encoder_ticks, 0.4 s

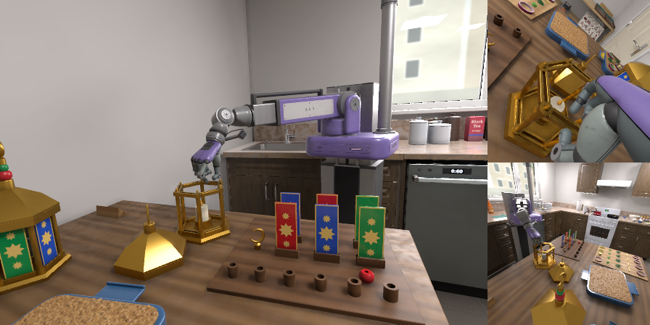R joints 23 88 75 22 -56 -40, 670 -191 986, 1 -3 -100, 99 16 1, 10, tips 17 27 104, 18 68 105, 7 35 82, -8 30 75, -18 31 67. Torso joints 711. Base. Camera 1231 412 1200, -76 -62 -19, -62 78 -6
2312,3044,75,2294,1412,1595,10,17,27,104,18,68,105,7,35,82,-8,30,75,-18,31,67,711,0,0,2048

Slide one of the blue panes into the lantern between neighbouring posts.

2312,3080,74,2286,1378,1610,10,17,27,104,18,68,105,7,36,85,-8,31,77,-18,32,71,711,0,0,2048
